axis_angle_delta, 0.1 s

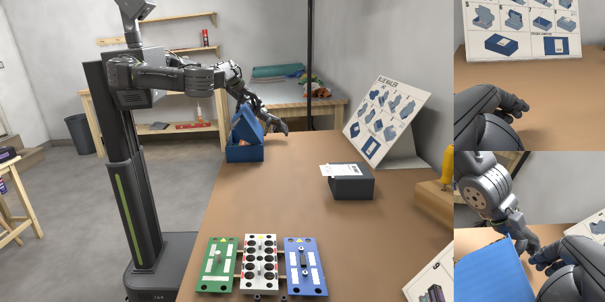R 489 40 1044, -7 0 -100, 83 55 -6, 81, tips 11 -13 102, 17 86 105, 4 86 105, -11 87 102, -23 85 87. L 613 83 909, 1 -71 -70, -100 -1 0, 81, tips 12 11 103, 18 -89 104, 3 -90 105, -11 -90 102, -23 -88 86. Base. Camera 552 -1204 1360, -13 92 -38, 99 10 -10

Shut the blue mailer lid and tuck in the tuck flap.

right position: -2.0 0.8 -2.7; rotation: 0.73 -0.68 0.00 0.7; gripper: 7.2; thumb: 0.2 0.9 0.3; index: 0.0 0.0 0.0; middle: 0.0 -0.1 0.0; little: 0.0 0.1 -0.1
left position: 0.0 0.0 0.0; gripper: 8.0; thumb: 0.0 0.0 0.0; index: 0.0 0.0 0.0; middle: 0.0 0.0 0.0; ring: 0.0 0.0 0.0; little: 0.0 0.0 0.0
base: 0.0 0.0 0.0
